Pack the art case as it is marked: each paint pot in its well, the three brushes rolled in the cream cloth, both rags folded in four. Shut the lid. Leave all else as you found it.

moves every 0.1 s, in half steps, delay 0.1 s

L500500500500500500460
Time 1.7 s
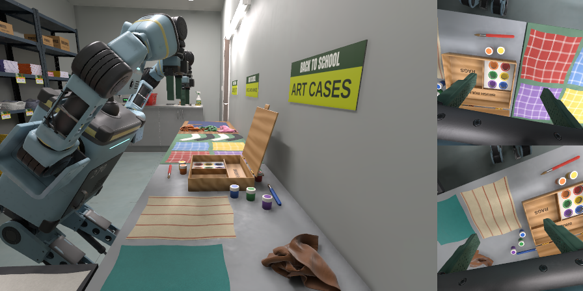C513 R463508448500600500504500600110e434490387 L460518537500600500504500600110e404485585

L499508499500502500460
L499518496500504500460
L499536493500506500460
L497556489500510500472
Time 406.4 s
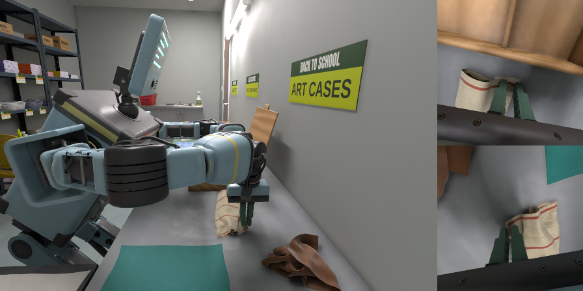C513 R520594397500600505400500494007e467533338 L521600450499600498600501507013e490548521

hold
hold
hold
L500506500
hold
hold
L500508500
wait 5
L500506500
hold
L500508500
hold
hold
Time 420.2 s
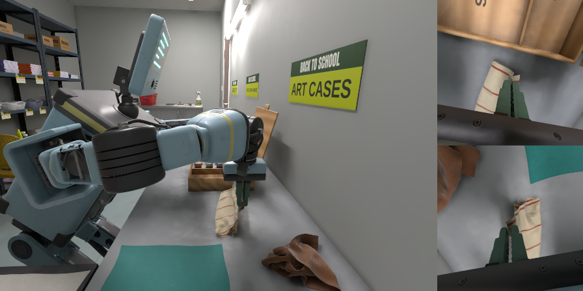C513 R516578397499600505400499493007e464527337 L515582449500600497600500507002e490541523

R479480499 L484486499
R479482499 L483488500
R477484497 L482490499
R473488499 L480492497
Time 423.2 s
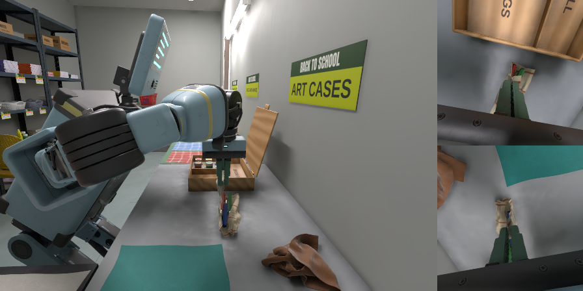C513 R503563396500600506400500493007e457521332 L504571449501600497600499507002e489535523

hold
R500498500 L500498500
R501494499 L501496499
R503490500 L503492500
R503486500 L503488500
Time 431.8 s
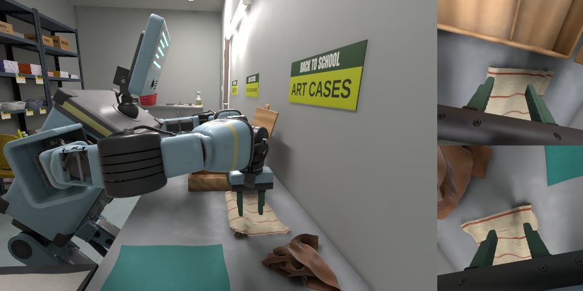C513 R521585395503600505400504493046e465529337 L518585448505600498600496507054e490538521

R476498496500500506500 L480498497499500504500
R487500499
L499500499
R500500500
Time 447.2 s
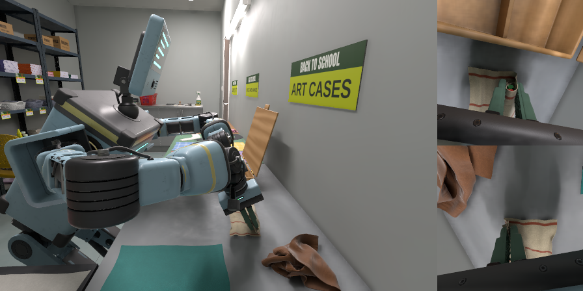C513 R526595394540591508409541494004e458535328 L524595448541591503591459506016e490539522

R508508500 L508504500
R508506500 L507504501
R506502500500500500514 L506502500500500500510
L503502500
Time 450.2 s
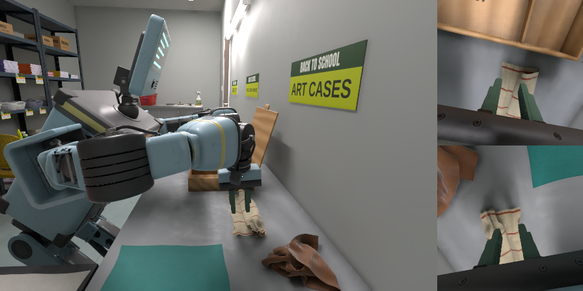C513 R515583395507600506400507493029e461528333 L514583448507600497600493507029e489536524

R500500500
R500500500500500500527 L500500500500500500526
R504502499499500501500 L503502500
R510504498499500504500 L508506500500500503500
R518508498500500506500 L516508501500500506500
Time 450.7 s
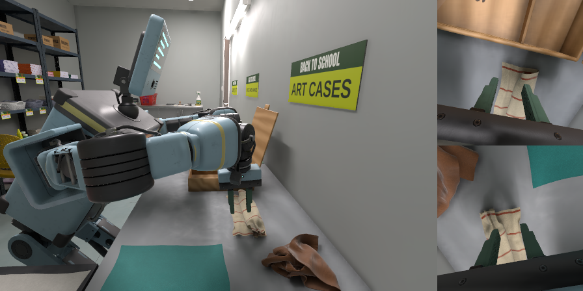C513 R516583395507600506400507493043e461528333 L514583448507600497600493507049e489536524

R524510498499500507500 L520510500501500507500
R527512498499500507500 L521512498500500508500
R527512498500500508500 L523512500500500508500
R525510497500500508500 L525510500501500507500
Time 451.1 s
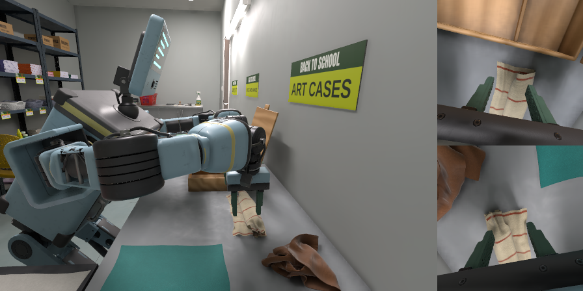C513 R520585394502600505400502493056e465530337 L518585448501600497600499507055e490538521

R525510497499500507500 L524510498501500507500
R524512498499500507500 L520512500500500508500
R523514500499500507500 L518512501500500506500
R514518500499500504500 L514516500500500503500
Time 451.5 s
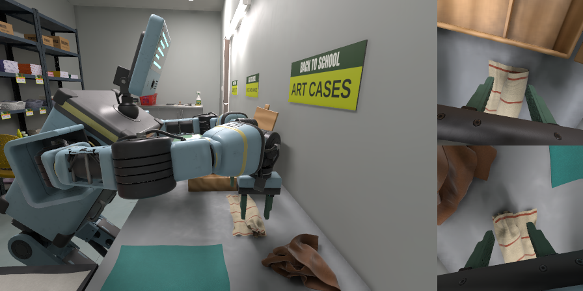C513 R526587394495600505400495493056e469532342 L523588448495600498600505507055e490540517

R507522499e507506507 L507522499
R504522499500500500500e504506501 L503524500
R501522501e503504500 L501522501
R500522500 L500522500
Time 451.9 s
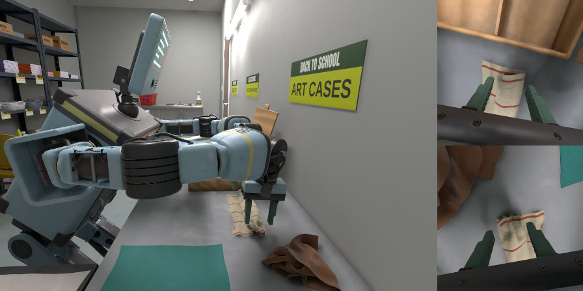C513 R528592394493600504400493493056e471533345 L525592448494600498600506507055e490542516

R500516500 L501516499
R499518499 L500516500
R500518500 L500516500
R500512500 L500514500
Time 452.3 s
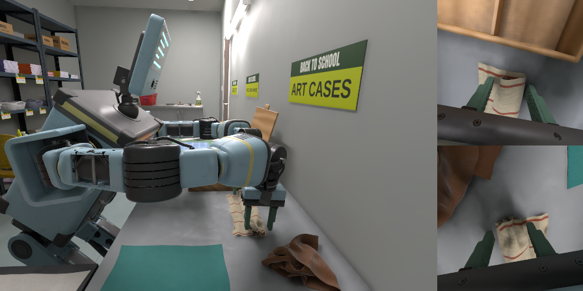C513 R528596394493600504400493493056e471535344 L525596448494600498600506507055e490545516

R500508500 L500510500
hold
R500502500
hold
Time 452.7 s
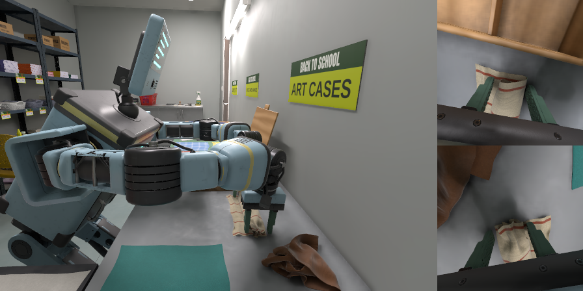C513 R528598394493600504400493493056e471536344 L525599448494600498600506507055e490546516

hold
R500500500500500500460 L500500500500500500460
R500500500500500500460 L500500500499500501460
R500500500500500500460 L500500500499500501460
R500500500500500500490 L500500500500500500490
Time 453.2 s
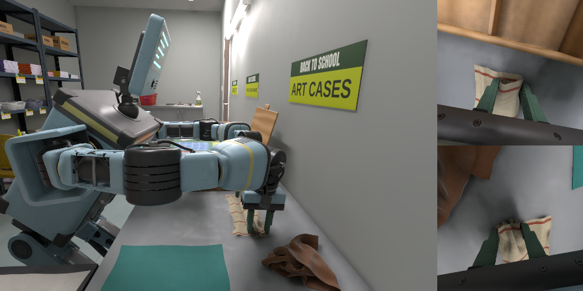C513 R528598394493600504400493493032e471536344 L525599448493600497600507507031e490546516

R500500500500500500490 L500500500500500500490
R500500500500500500490 L500502500501500501490
R500500500500500500490 L500500500501500501477
R500500500500500500492
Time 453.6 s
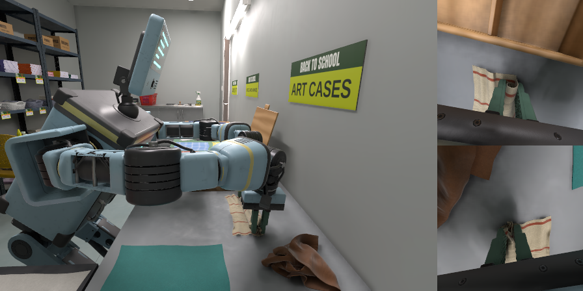C513 R528598394493600504400493493018e471536344 L525599448493600498599507507015e490546516

R500500500500500500492
hold
hold
hold
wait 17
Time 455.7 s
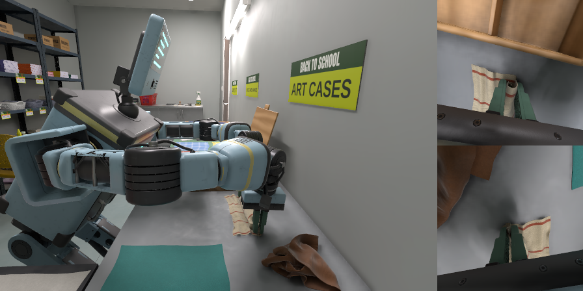C513 R528598394493600504400493493006e471536344 L525599448493600498599507507015e490546516

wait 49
R500496500 L499496499499500499500
R499490499501500499500 L499490499
R497484500503502497500 L497484500497500497500
R494480500504502499500 L497480500497500497500
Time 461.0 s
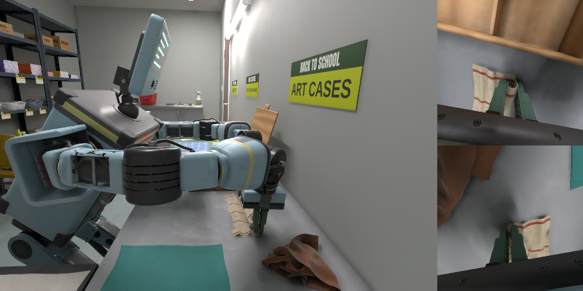C513 R528597394493600505400493493006e471536344 L525598448494600497600507507015e490545516

R494476500504500499500 L497478500497502497500e499482510
R497476500503500497500 L496478499497502497500
R497482500503500497500 L497482500497500497500
R497488500 L497488500497500497500
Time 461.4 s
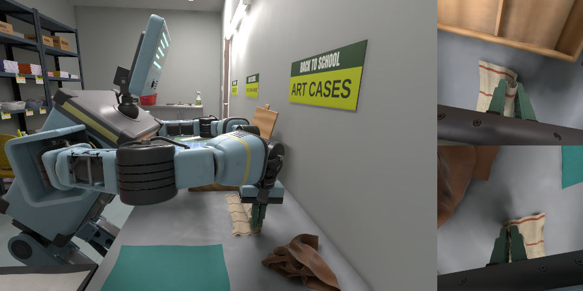C513 R527592394495600507400495494006e469534342 L524593448496600495600504506015e490542518

hold
L500498500
R500500500
R500500500501500499500
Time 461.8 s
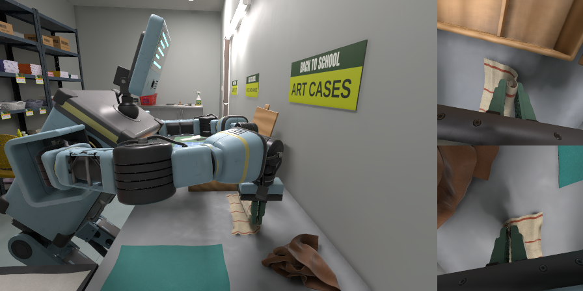C513 R527591394496600508400496494006e469534341 L524591448497600494600503506015e490542519

hold
hold
hold
hold
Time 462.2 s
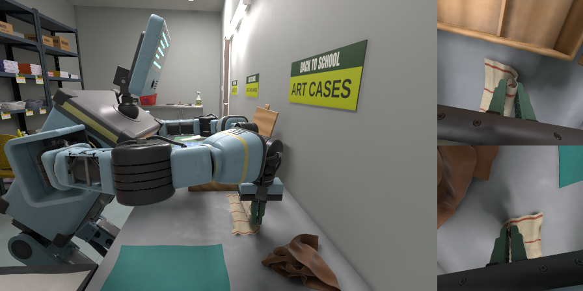C513 R527591394496600509400497494006e468534341 L524591448497600494600503506015e490542519

hold
hold
hold
hold
R497494500500500497500 L499494499501500496500
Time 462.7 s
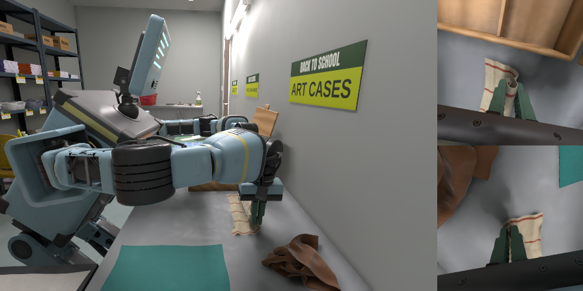C513 R527591394496600509400497494006e468534341 L524591448497600494600503506015e490542519

R496484501500500492500 L497486500501500490500
R494474500500500483500 L494474500503500483500
R492466500500500477500e471476472 L492466500503500477500
R490462499500500475500 L490462499503500475500
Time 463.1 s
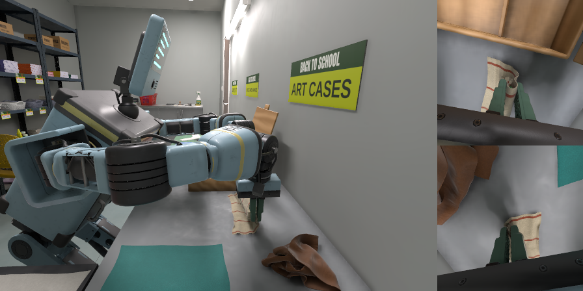C513 R526588394503600508400504493006e466532338 L524588448505600496600496507015e490539521

R490460499500500475500 L492462500503500475500
R490458502501500473500 L490460502504500476500
R490458504501500473500 L490458504503500475500
R487454507501500473500 L489454506501500473500
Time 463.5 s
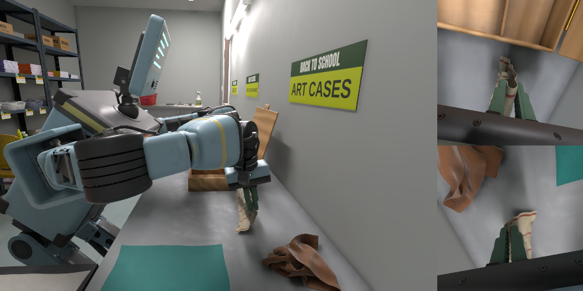C513 R524579394523597509403523494006e459528332 L521580448524597498597476506015e489533523

R487452510503500475500 L487454510501500473500e489460514
R487452510503500475500 L487454510503498475500
R487454510503500475495e476486485 L487454510503498475500
R490464507500500480500e482484490 L490464507501500482500
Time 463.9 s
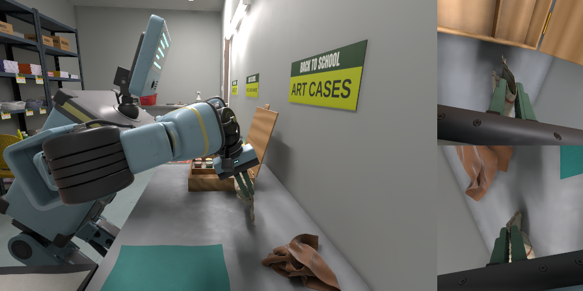C513 R521569396542590510410543494006e453526327 L519569450543590500590457506015e486525526

R493476504501500487500 L494476506501500487500
R497490503
R500498500500500497500 L500498500
L500500500
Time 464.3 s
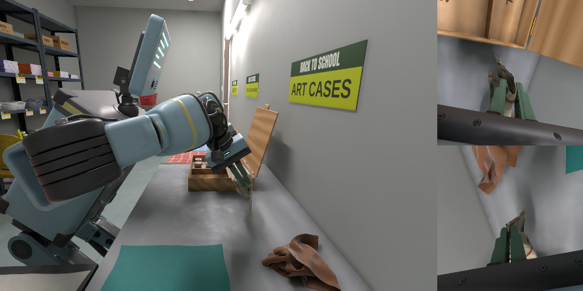C513 R519563397552585511415552495004e450524325 L517564451553585500585447506015e485521528

hold
R500500500 L500500500499500499500
hold
L500500500
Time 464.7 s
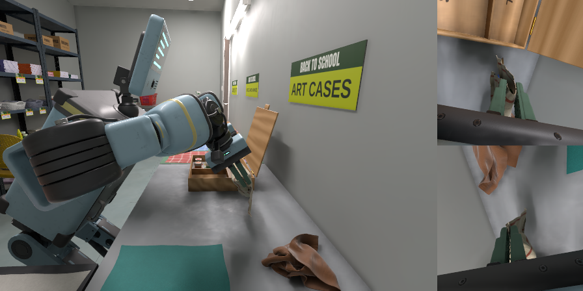C513 R520563397552585510415553495004e450524325 L517564451553585500585447506015e485521528

hold
hold
hold
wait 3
R503504500499500504500 L503504500500500506500
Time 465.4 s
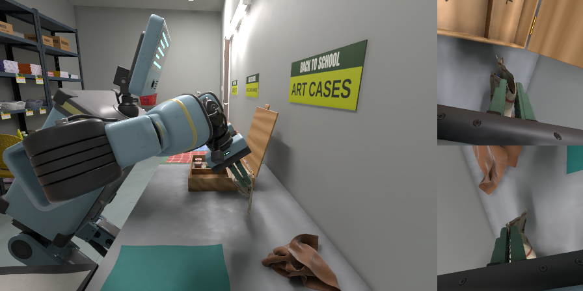C513 R520563397552585510415553494004e450524325 L517564451553585500585447506015e485521528

R506508500499500510500 L504508499500500511500
R510514498499500518500 L507514499499500518500
R511518497497500525500 L513518498497500525500
R513520498497500528500 L513520498497500528500
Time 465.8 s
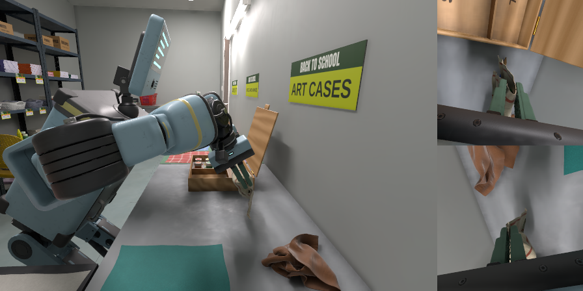C513 R521565397545589510411546494004e453523327 L518565451546589500589454506015e486522527

R513522498496500530500 L513518498499500530500
R511520497496500530500 L513520498499500530500
R508520497496502527500 L508520497497500528500
R500524497497502523500e520498522 L499522499497500523500
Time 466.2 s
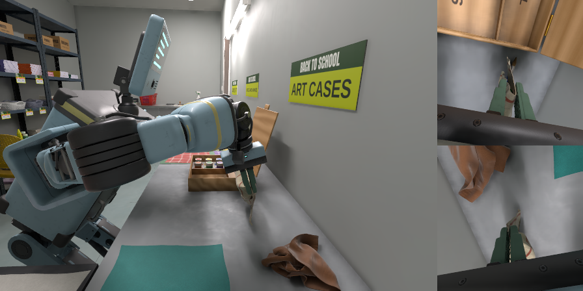C513 R523569396524597507403525493004e460524334 L521570451525597499597475506015e487527525

R490526499499500518500 L490524499497500517500
R480526497500500514500 L480528497499500513500
R475530497500500511500 L475528497500500511500
R472530497499500510500 L470528499500500511500
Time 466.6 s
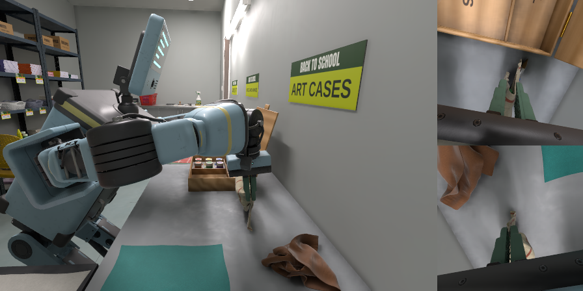C513 R522575396510599506401510493004e463525337 L519575450511599497599490507015e488532523

R472528497499500510500 L472528500499500510500e501512507
R470528499499500510500 L473530499499500510500
R472528497500500508500 L472528497500500508500
R473528499500500506500 L472528497
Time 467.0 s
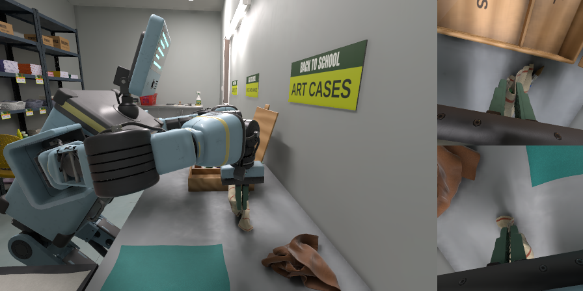C513 R515581395502600505400503493004e462528335 L513582450503600497600498506015e489535525

R470528499 L470526499500500503500
R470528499e489506486 L472526500
R472526497e487506485 L473526499
R473524499e489508486 L473526499
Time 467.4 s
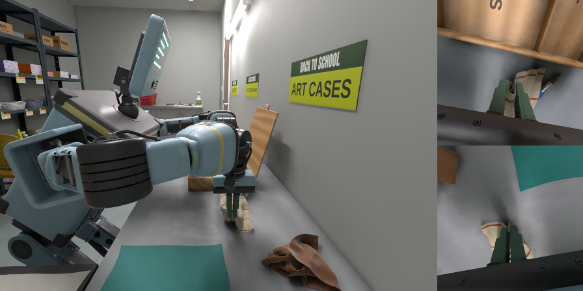C513 R509588395500600505400500493004e460530332 L507588449500600497600500506015e489539526

R473526499e490510487 L473524499
R475522497e490504490 L475522497
R476518499e491504492 L476518499
R477514500 L477514500
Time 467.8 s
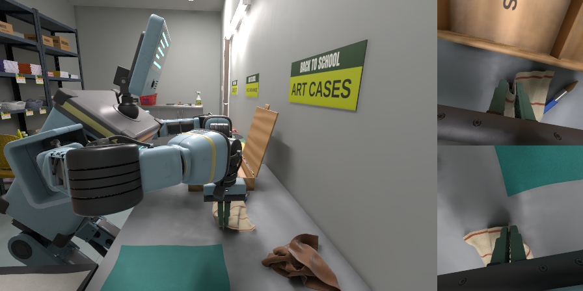C513 R503593394500600505400500493004e458532329 L501593449500600497600500507015e489541527

R479512499 L479512499
R483510497 L484510499
R490506499 L490508499
L494504500
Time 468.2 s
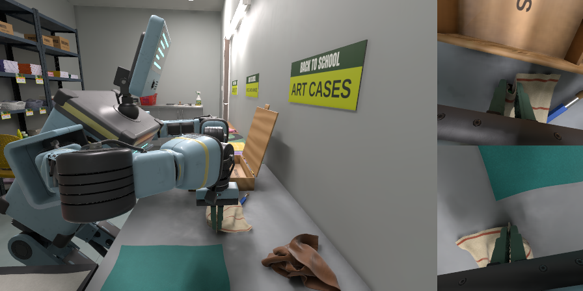C513 R499596394500600505400500493004e456533327 L496596449500600497600500506015e489543527

R500502500
hold
R500500500
hold
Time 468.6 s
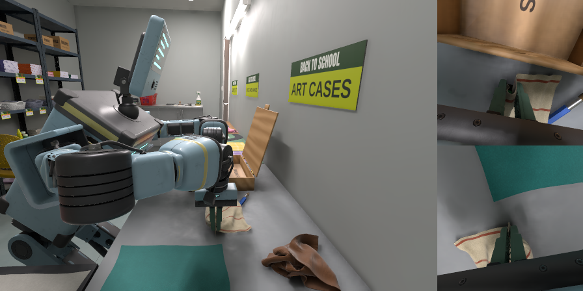C513 R498596394500600505400500493004e456533327 L496597449500600497600500506015e489543527

R499500501 L499502499
R497502500 L499504499
R496506499 L497506500
R494508500501500501500 L496506499
R496506501
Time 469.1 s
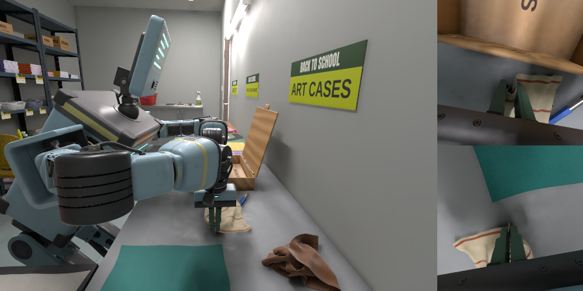C513 R497597394500600505400500493004e456533327 L495597449500600497600500507015e489544527

R497506500500500500525 L499504499499500499515
hold
hold
hold
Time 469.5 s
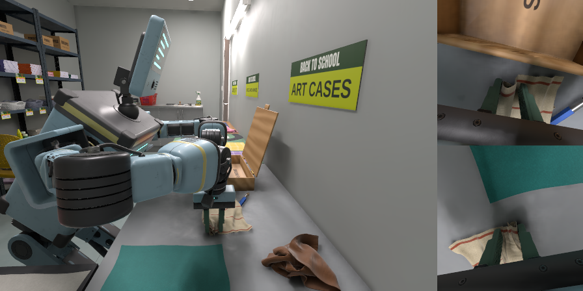C513 R497598394500600505400500493029e455534326 L495598448501600496600500507030e489544527

hold
hold
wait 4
R500494500 L500494500
R500486500 L500486500
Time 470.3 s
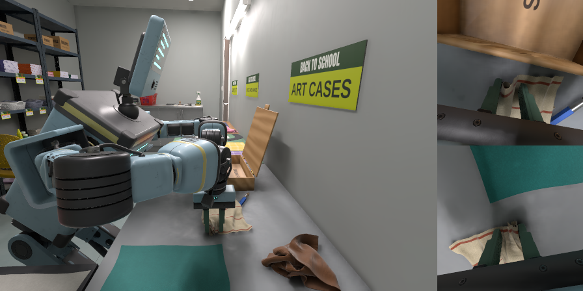C513 R497598394500600505400500493029e455534326 L495598448501600496600500507030e489544527

R500478500 L500478500e499480499
R500470500 L500472500
R500466500 L500468500
R504468501 L503468500
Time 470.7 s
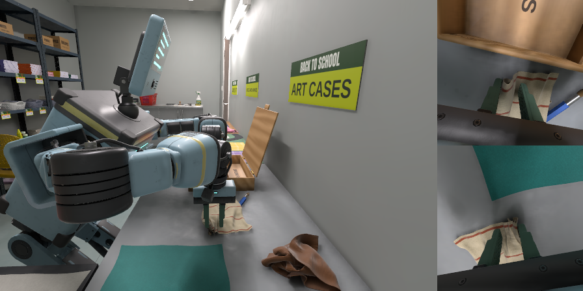C513 R497593394500600505400500493029e455532326 L495593448501600496600500507030e489541527

R514472503 L513470501
R526474505 L524474504
R535478507 L535478504501500501500
R543480508 L542480505
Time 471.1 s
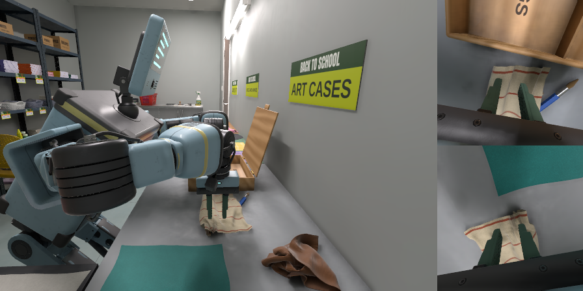C513 R500587395500600505400500493029e456530328 L498587449500600496600500506030e489538527

R543482508e523484528 L544480504
R540482508 L541482504
R533484507500500500500 L531486502
R524490504 L521490501
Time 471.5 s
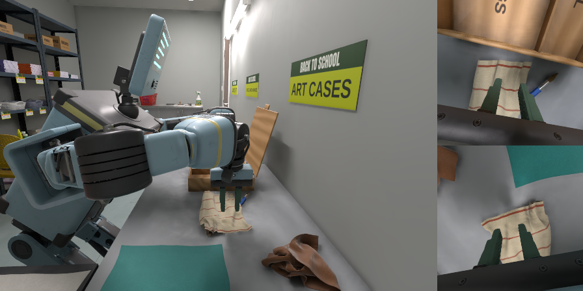C513 R509582396499600505400500493029e461527333 L507583450500600497600500506030e489536526

L510494501
hold
L500500500
R500500500
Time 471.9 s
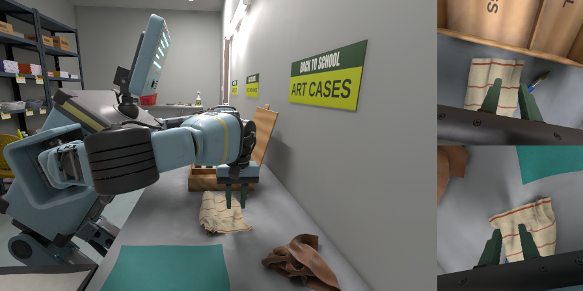C513 R512581397499600505400500493029e462527335 L510581450500600497600500507030e489536525

hold
R504504501 L501506501
R511512503 L500512503
R518522504 L501522504
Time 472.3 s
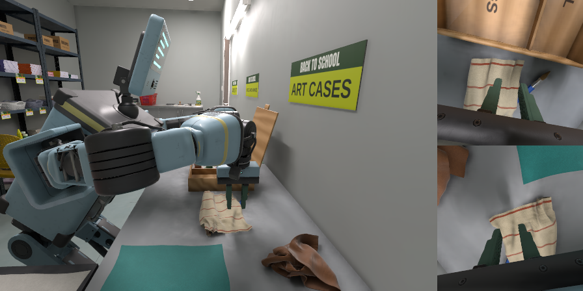C513 R513582397499600505400500493029e462527335 L510582450500600497600500507030e489536525

R523528505 L504528507503498500500
R527530507 L504530507e500510506
R527530507 L503530508e500506506
R524528507 L503530508
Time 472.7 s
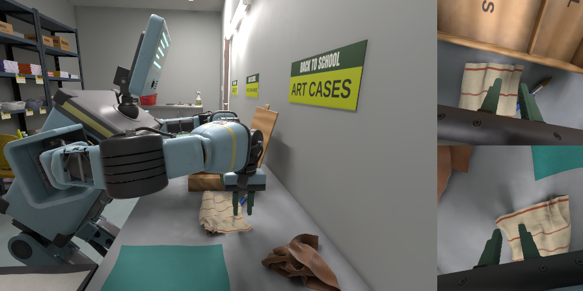C513 R518588399499600505400499493029e466530338 L511588452500600498600500507030e489539526

R520526505 L503526506
R514524503 L500524503
R507520501 L500520500
R501516501 L500518500
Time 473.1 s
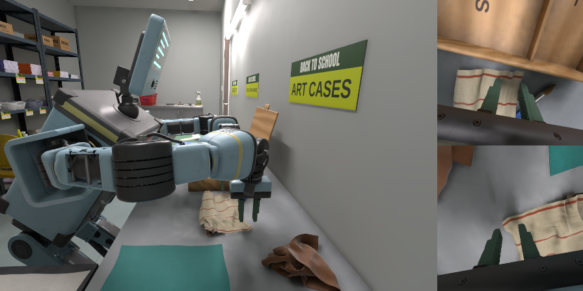C513 R522593400499600505400499493029e468533341 L511594453500600498600500507030e489541528

R500514500 L500516500
R500516500 L500516500
R500516500 L500514500
R500512500 L500512500
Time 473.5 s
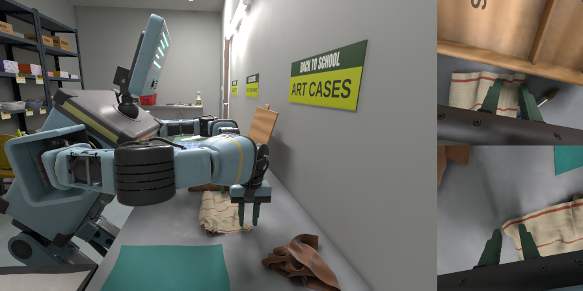C513 R522597400499600505400500493029e469534341 L511597453500600498600500507030e489543528

R500508500 L500508500
hold
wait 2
R500502500 L500502500
R500504500 L500504500
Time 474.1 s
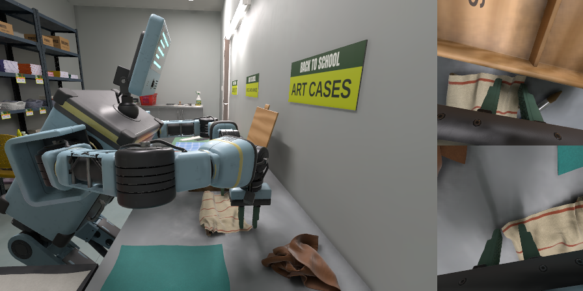C513 R522598400499600506400500493029e469535341 L511599453500600498600500507030e489544528

R500508500 L500506500
R500508500 L500506500
R500506500499500499493 L500508500500500500493
L500508500
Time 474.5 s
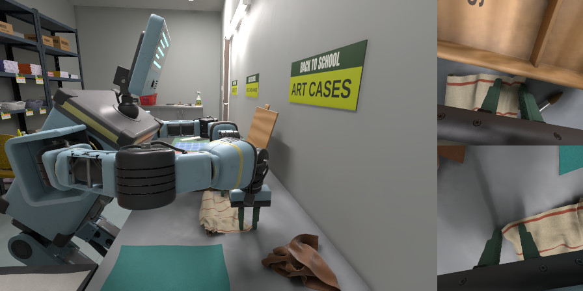C513 R522599400499600506400500493029e469536341 L511600453500600498600500507030e489545528

hold
L501508501500500500497
R500506500
hold
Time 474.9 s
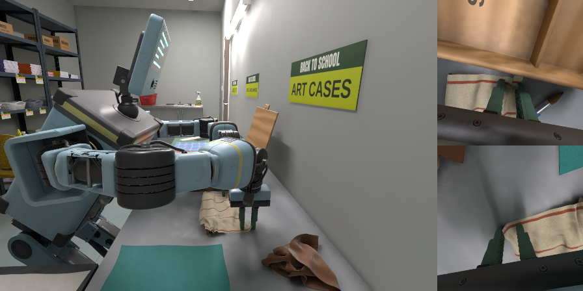C513 R522599400500600505400500493022e469536341 L511600453500600498600500507020e489545528

R500508500501500501493 L501508501500500500495
hold
R501508499500500500500
hold
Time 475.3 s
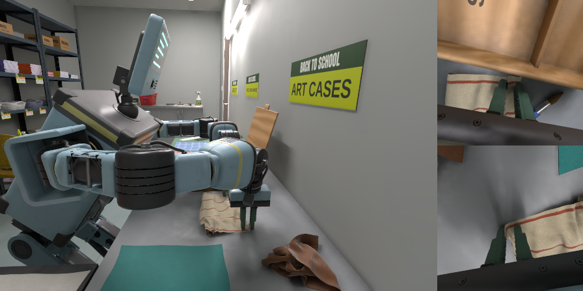C513 R522599400499600505400500493015e469536341 L511600453500600498600500507015e489545528

R501508499500500500492 L501506501503500500493
R501508499500500500492 L501506501503500500493
L501508499500500500495
hold
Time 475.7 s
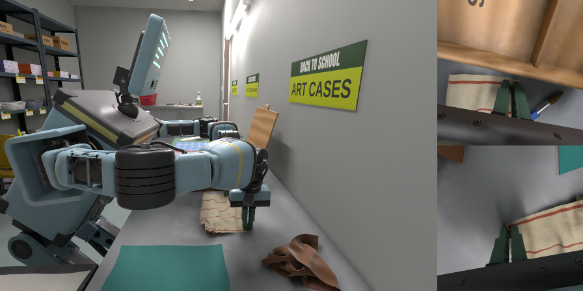C513 R522599400499600505400500493006e469536341 L511600453500600499600500507007e489545527

hold
hold
hold
L501506501
hold
L500508500
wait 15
R501510499
hold
R501508499
hold
hold
hold
hold
hold
hold
hold
hold
hold
R501510499
hold
R501508499
hold
hold
hold
hold
hold
hold
hold
R501510499
hold
R501508499
hold
hold
hold
hold
R500500500 L500500500
R499492499 L499494499
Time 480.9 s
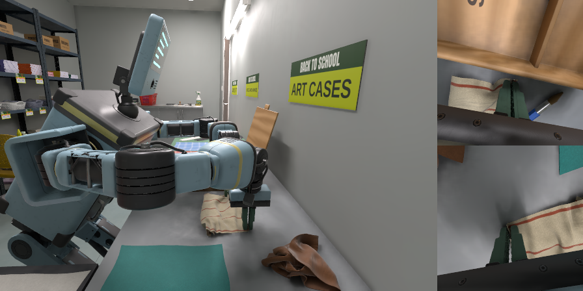C513 R522599400500600505400500493006e469536341 L511600453501600498600500507002e489545528

R497476497500500500495 L497482497
R494460497 L494470497500502500500
R491454497 L493464499
R487456496 L491466497
